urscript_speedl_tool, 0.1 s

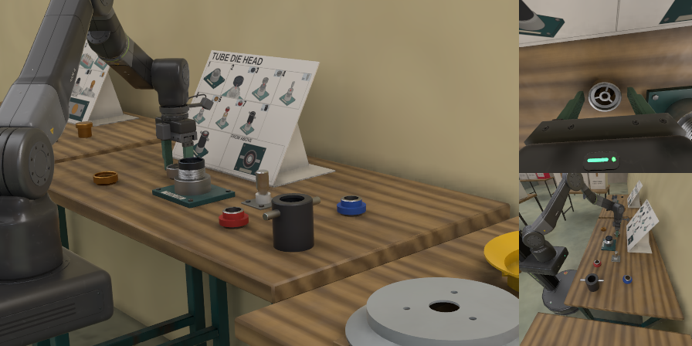R -214 501 1991, 0 100 0, 61 0 -80, 80. Base. Camera 523, -1 25 97, 100 4 0

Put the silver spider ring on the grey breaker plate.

speedl(in_tool([0.003, 0.005, 0.002, 0.00, 0.00, 0.00]), a=5)
rq_move(162)
set_base([0.000, 0.000, 0.00])
